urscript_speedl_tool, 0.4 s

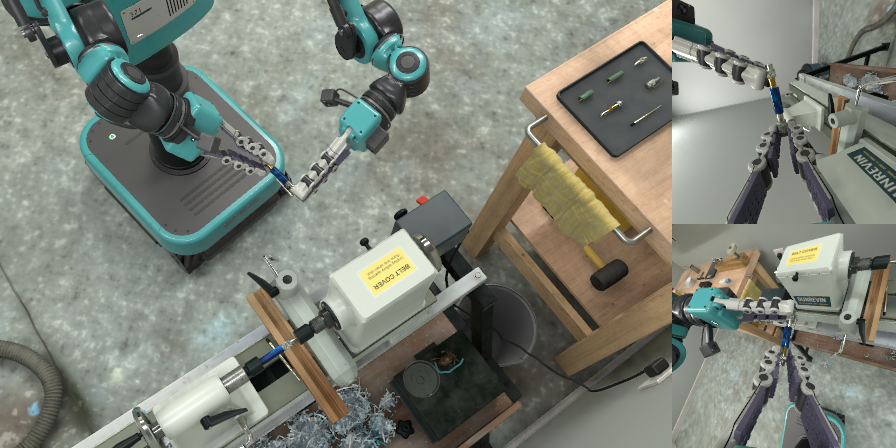R -73 957 526, 69 72 0, -59 57 -57, 10. L 3 974 488, -65 26 -72, 14 96 23, 11. Camera 1198, 5 91 40, 100 -5 0

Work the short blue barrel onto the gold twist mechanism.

speedl(in_tool([0.000, 0.000, 0.000, 0.01, 0.01, 0.00]), a=5) # right
rq_move(255) # right
speedl(in_tool([0.021, -0.001, -0.001, 0.00, 0.00, 0.00]), a=5) # left
rq_move(255) # left
